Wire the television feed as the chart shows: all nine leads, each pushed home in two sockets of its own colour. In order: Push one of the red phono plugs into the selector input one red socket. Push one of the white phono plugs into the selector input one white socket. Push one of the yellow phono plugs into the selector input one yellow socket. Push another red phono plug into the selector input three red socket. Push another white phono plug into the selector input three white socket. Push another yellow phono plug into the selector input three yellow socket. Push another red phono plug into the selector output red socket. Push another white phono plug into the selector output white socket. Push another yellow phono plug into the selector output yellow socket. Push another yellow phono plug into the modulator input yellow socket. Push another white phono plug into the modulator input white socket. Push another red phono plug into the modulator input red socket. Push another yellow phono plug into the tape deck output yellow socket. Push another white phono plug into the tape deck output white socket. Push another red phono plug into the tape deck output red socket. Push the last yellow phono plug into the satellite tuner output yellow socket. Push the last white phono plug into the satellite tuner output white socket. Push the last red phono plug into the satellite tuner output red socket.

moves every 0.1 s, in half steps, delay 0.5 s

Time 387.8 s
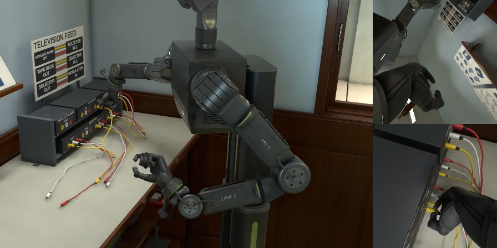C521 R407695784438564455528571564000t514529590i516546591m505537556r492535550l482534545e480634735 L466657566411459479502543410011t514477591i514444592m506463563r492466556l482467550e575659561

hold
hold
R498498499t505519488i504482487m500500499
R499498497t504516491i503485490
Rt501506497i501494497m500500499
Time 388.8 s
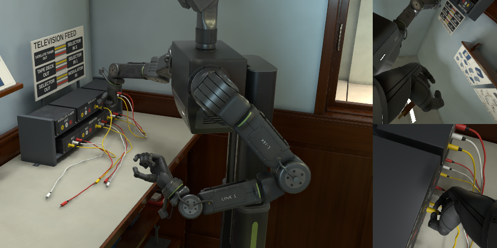C521 R406695785438564455527571565000t513529590i516546591m505538553r492536547l482535543e477634734 L466657566411459479502543410011t514477591i514444592m506463563r492466556l482467550e575659561

Rt501494501i499507500m500499504r500499504l500499503
Rt501497500m500500505r500499503l500499502
Rt501501500m500500505r500499506l501498504
R503498497m500500505r500499504l500500503
R510500495504504508500m500499504r500499504
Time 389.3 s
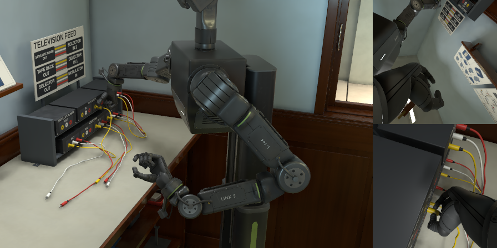C521 R405695785438564455527571565005t513526590i516549592m505538553r492536547l482535543e477634734 L465657566411459479502543410011t514477591i514444592m506463563r492466556l482467550e575659561

R518500491506506515500l500500501
R523500489506506519500l500500501e582512515
R525498489506506519500r500500501l501499502
R520496492
hold
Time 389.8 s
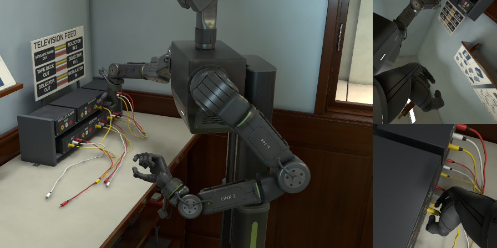C521 R406695785438564455527571565011t514523591i515556592m505537560r492534554l482533548e477634734 L465657566411459479502543410011t514477591i514444592m506463563r492466556l482467550e575659561

hold
hold
hold
Rt500502500i500497500
Rt500505500i500495500
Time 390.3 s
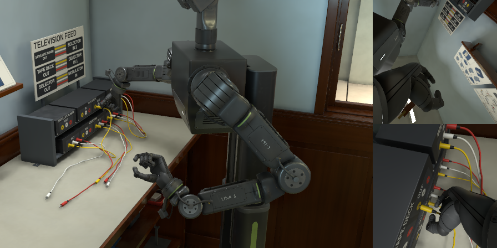C521 R409695783430559460522571567010t514523591i515556592m505536562r492534555l482533550e491636736 L466657566411459479502543410011t514477591i514444592m506463563r492466556l482467550e575660561

hold
Ri501495500
Ri501495500
Ri501495500
Rt500501500i500495500
Rt500503500i500495500
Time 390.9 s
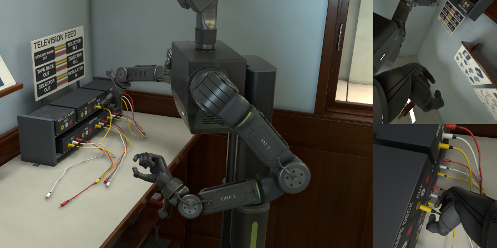C521 R410695783430559460522571567007t514525591i515554592m505536562r492534556l482533550e492637736 L465657566411459479502543410011t514477591i514444592m506463563r492466556l482467550e575660561

Rt500504500
Rt501504498i501496498
Rt502513493i503488492m500500498r500500498l500500498
Rt503520486i504482485m500500497
R499498497t504521485i505480483r500500497
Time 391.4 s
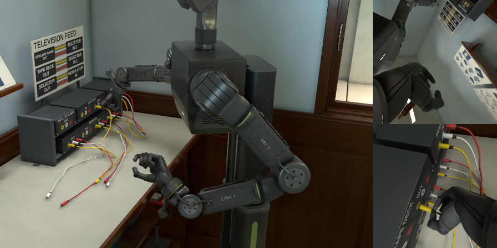C521 R409695783430559460522571567000t514528591i516546592m505536562r492534556l482533550e492637736 L465657566411459479502543410011t514477591i514444592m506463563r492466556l482467550e575660561

R494498500i505480484m500500497l501500498
R489496502t503517489i504483487m500500497r500500498
R486496504t502513492i503486491r500500498l501500498
R484496503t503515491i504484489m500500497r500500498l500500498
R482496504t503517489i504483487r500500498
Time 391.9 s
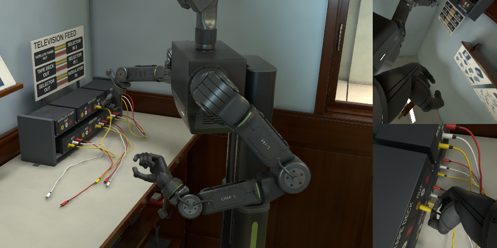C521 R410695783430559460522571567000t514531591i516544592m505536560r492534554l482533549e492637736 L465657566411459479502543410011t514477591i514444592m506463563r492466556l482467550e575660561

R480496504t504519487i505481485m500500498r500500498l500500498
R477496505t504521485i505480483m500500498r500500498
R477496505m500501498l500501498
R475496504r500501498
R477496505
